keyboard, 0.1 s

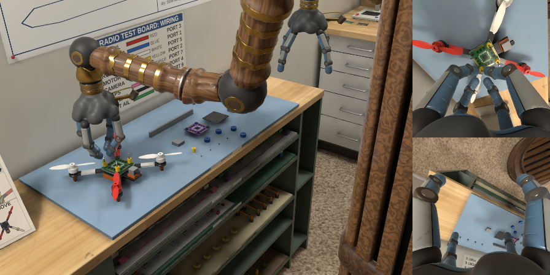R 324 537 1479, 0 100 0, -83 0 -55, 195, tips 0 -110 179, 109 0 179, 0 109 179, -109 0 179. L -314 634 1074, 0 100 1, 94 0 -33, 21, tips 0 20 179, 20 0 179, 0 -20 179, -20 0 179. Base. Camera 1598, -2 49 87, 100 3 0

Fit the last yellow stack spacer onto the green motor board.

L> d14 r4 w7 e1
